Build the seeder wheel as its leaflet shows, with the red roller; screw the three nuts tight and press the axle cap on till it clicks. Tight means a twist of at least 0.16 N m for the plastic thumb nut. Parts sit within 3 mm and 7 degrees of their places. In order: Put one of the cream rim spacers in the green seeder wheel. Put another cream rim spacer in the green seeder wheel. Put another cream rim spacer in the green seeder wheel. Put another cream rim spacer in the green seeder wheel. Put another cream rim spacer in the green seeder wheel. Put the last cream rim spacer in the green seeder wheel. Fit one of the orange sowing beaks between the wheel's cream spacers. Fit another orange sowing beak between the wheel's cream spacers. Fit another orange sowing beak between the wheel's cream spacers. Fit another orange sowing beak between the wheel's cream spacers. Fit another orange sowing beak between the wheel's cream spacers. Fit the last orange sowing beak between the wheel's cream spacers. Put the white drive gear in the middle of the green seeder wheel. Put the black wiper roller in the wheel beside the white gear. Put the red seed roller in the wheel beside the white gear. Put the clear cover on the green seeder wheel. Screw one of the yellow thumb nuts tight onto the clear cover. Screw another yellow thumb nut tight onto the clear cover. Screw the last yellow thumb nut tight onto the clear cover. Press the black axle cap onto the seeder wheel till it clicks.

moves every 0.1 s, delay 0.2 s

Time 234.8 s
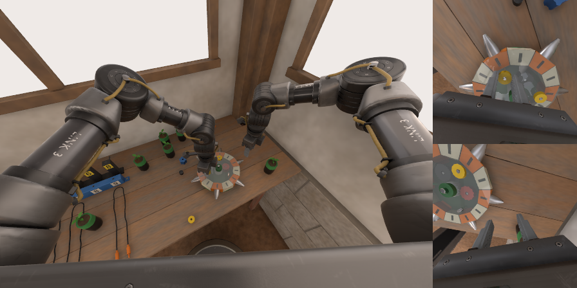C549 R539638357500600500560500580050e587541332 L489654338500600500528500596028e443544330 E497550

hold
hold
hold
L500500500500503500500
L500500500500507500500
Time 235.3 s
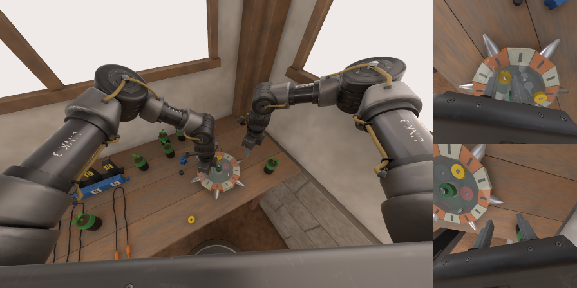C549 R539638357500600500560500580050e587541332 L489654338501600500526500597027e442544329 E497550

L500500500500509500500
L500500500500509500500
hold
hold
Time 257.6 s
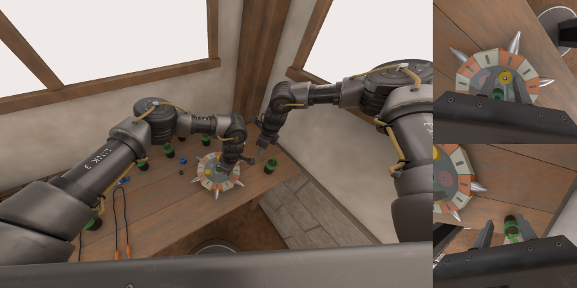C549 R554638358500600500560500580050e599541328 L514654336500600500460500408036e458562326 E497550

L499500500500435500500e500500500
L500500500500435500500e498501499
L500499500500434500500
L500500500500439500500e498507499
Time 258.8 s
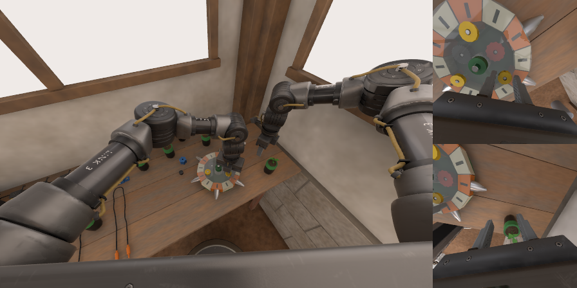C549 R554638358500600500560500580050e599541328 L514654336500600500592500460036e458564325 E497550

L500500499500554500500
L499500500500562500500
L500500500500565500500e508482500
L500500500500565500500
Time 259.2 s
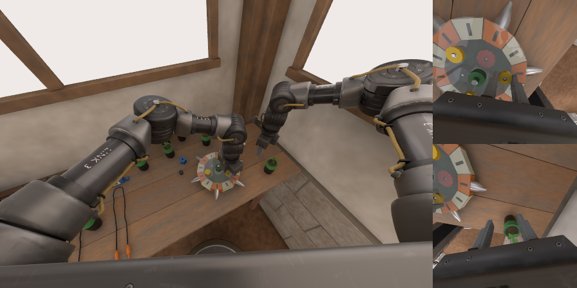C549 R554638358500600500560500580050e599541328 L513654336501600500555500416026e459561326 E497550

L500500500500565500500
L499500499500565500500
L499500499500565500500e502493499
L499500499500565500500e502497500
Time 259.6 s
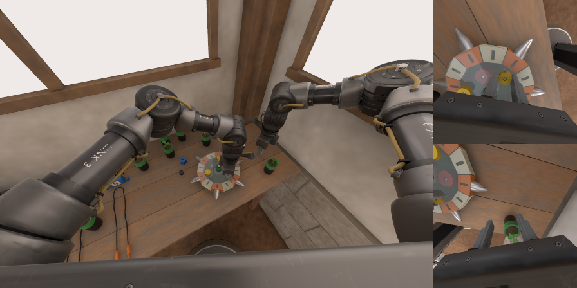C549 R554638358500600500560500580050e599541328 L514654336500600500470500405026e462554325 E497550

L499500499500565500500e501500500
L499500499500565500500e501501500
L499500499500565500500e500503501
L499500499500565500500e501501501
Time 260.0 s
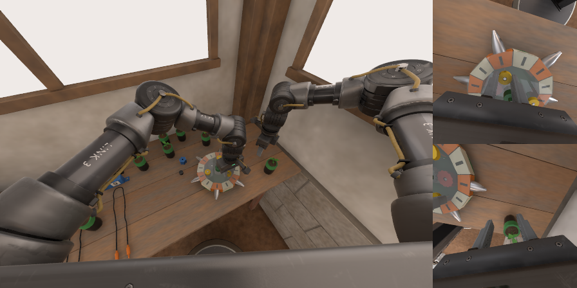C549 R554638358500600500560500580050e599541328 L513654336500600500407500463026e463552325 E497550

L499499499500565500500e500499500
L499499499500564500500e500501501
L499499499500565500500e499502501
L499499499500565500500e500501501
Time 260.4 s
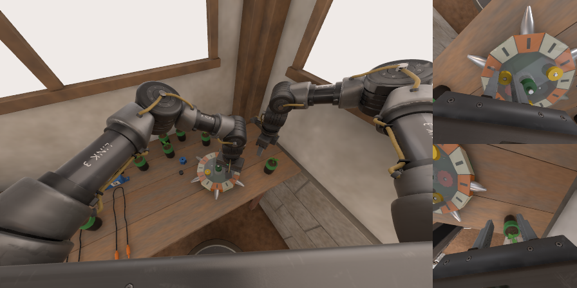C549 R554638358500600500560500580050e599541328 L513654336500600500413500549026e463552325 E497550

L499499499500565500500e501499501
L499500500500565500500e501500501
L499500500500564500500e500499500
L499500500500565500500e500499500
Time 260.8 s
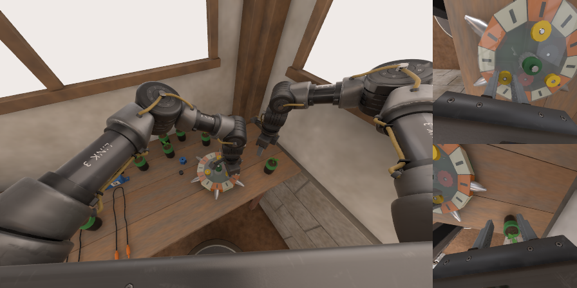C549 R554638358500600500560500580050e599541328 L513654336500600500483500598026e463552325 E497550

L499500500500565500500e499500500
L499500500500565500500
L499500500500561500500
L499499500500540500500
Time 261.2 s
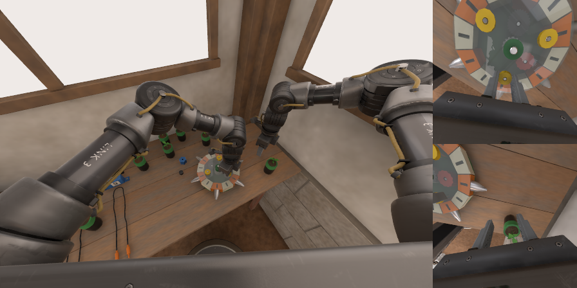C549 R554638358500600500560500580050e599541328 L513654336500600500565500576026e463552325 E497550

L499499500500517500500
hold
hold
hold
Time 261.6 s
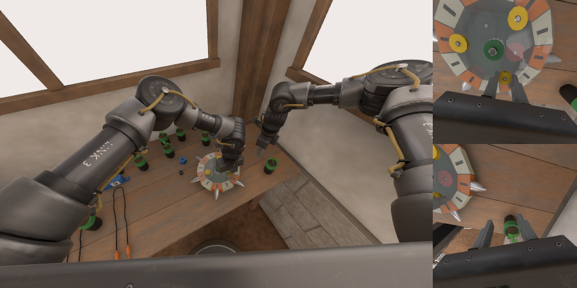C549 R554638358500600500560500580050e599541328 L513654336500600500592500538026e464548324 E497550

L499499500500490500510
L499499500500478501500
L499499500500460501500
L499499500500446500500
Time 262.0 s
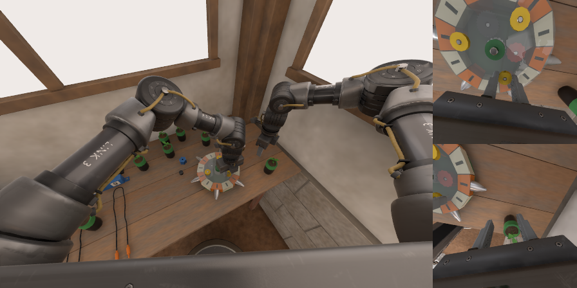C549 R554638358500600500560500580050e599541328 L513654336500600500589500545026e464548325 E497550

L500500499500437499500
L500500500500436500500
L500501500500435500500
L500500500500435500500
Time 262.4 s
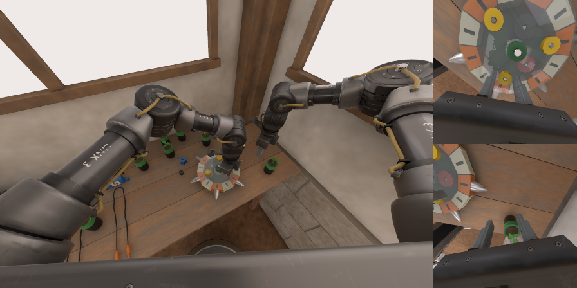C549 R554638358500600500560500580050e599541328 L513654336500600500536500593036e461554325 E497550

L500500499500436500500
L500500500500436500500e498511500
L500501500500435500500e500505500
L500500500500435500500e499503500
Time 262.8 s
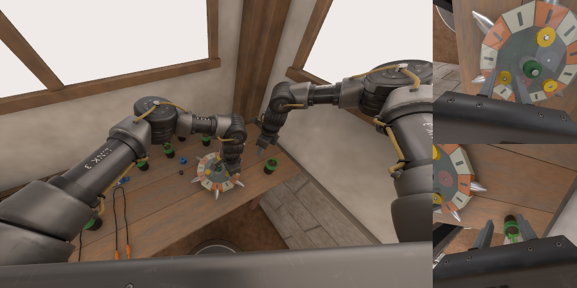C549 R554638358500600500560500580050e599541328 L513654336500600500451500587036e459561326 E497550

L500499499500435500500e499501500
L500500499500436500500e500500500
L500500500500435500500e500499500
L500500500500436500500e501500500
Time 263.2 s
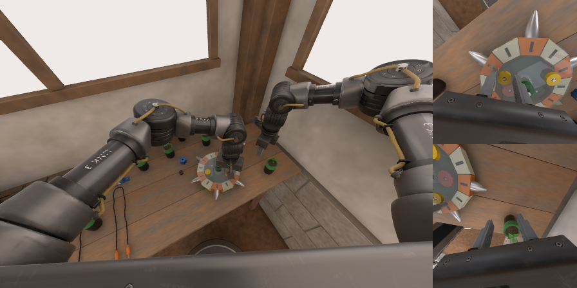C549 R554638358500600500560500580050e599541328 L513654336500600500401501517036e458563325 E497550

L500500500500435500500e501501500
L500500500500435500500e501499500
L500500500500435500500e501498500
L499499500500435500500e500501500
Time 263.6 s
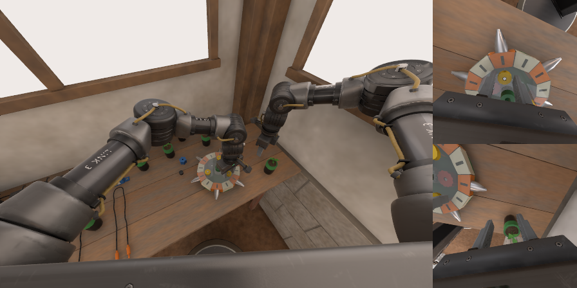C549 R554638358500600500560500580050e599541328 L513654336501600500424501435036e458563325 E497550

L500500499499436500500e501501500
L499500500499435500500e500499500
L500500500500435500500e501500500
L500499500500435500500e499499500
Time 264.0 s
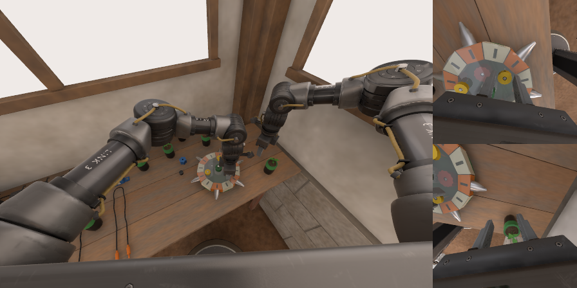C549 R554638358500600500560500580050e599541328 L513654336500600500491500400036e458563325 E497550

L500500499500436500500
L500499500500439500500e498509499
L500500500500459500500
L500500500
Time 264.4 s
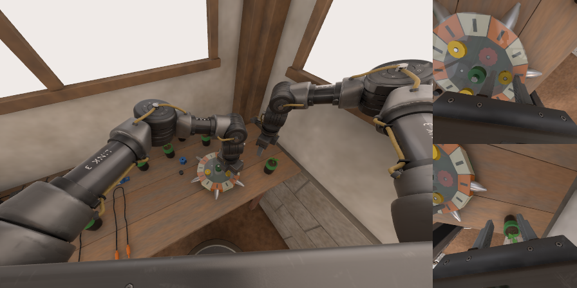C549 R554638358500600500560500580050e599541328 L513654336500600500578500438036e458563325 E497550

L500500500500497500500
hold
hold
L500500499500510500464
L500500499499522500500
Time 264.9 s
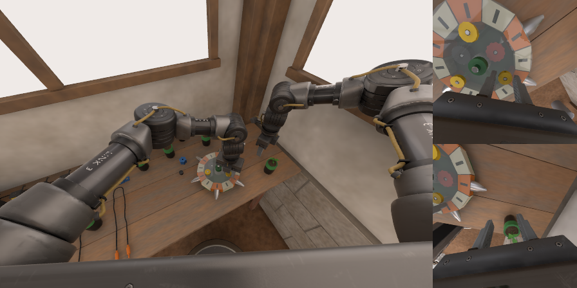C549 R554638358500600500560500580050e599541328 L513654336500600500592500460036e458565325 E497550

L500500499499540500500
L500500500500555500500e504484501
L500500500500563500500
L500500500500565500500
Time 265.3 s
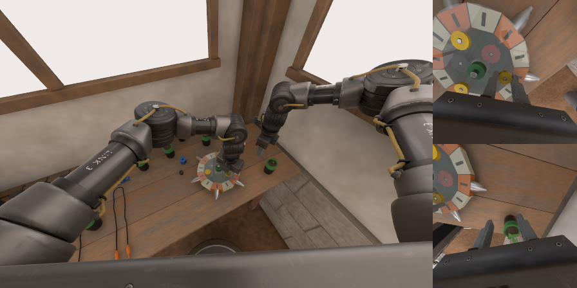C549 R554638358500600500560500580050e599541328 L513654336500600500577500436027e458564325 E497550

L500500500500564500500e507482500
L500500500500564500500
L500500500500564500500
L500500500500562500500e505490499
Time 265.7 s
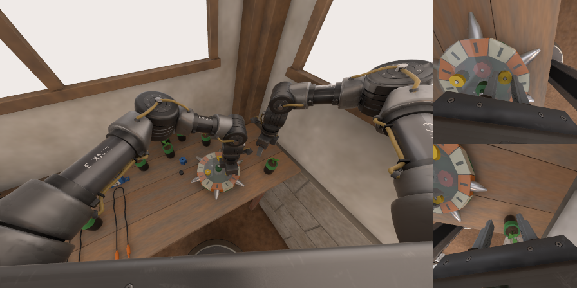C549 R554638358500600500560500580050e599541328 L513654336500600500501500400027e461557326 E497550

L500500499500549500500
L500500499500533500500e499502500
L500500499500524500500
L500500499500521500500
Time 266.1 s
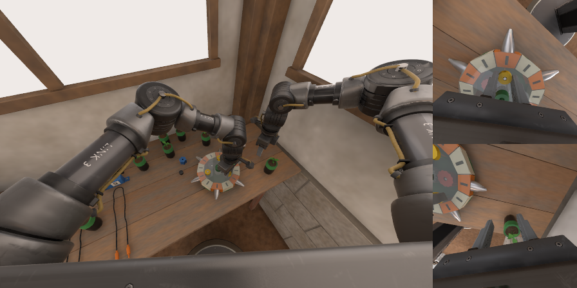C549 R554638358500600500560500580050e599541328 L513654336500600500429500430027e463552325 E497550

L500500499500521500500
L500500499500524500500e498503500
L500500499500538500500
L500500499500553500500e498503500
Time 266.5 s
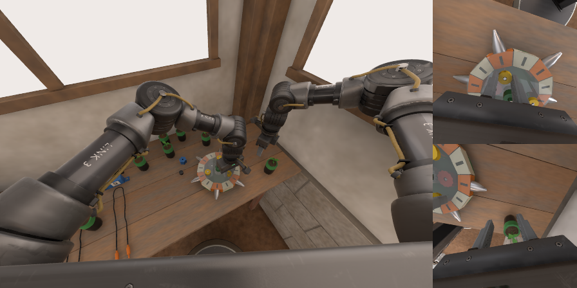C549 R554638358500600500560500580050e599541328 L514654336500600500411500455027e463551325 E497550

L499500499500562500500e499502501
L499500499500564500500e498504502
L499500499500564500500e500500501
L499500499500565500500e501499501
